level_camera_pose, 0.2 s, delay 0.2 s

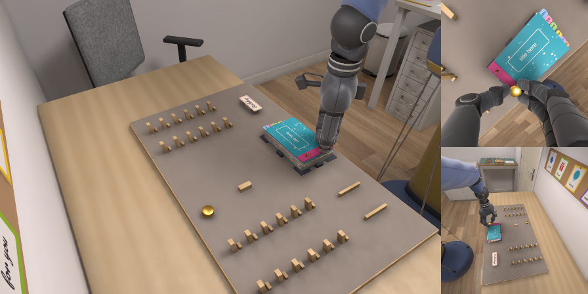R 224 498 571, -1 100 0, 33 1 94, 12, tips 0 -19 176, 15 14 177, -15 17 178. Base. Camera 571, -2 67 75, 100 3 0
R556624393499600500533501594012t500500500i500500500m500500500 B500500500

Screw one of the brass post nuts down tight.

R556624393500600499591501541000t500511495i500492498m500491497
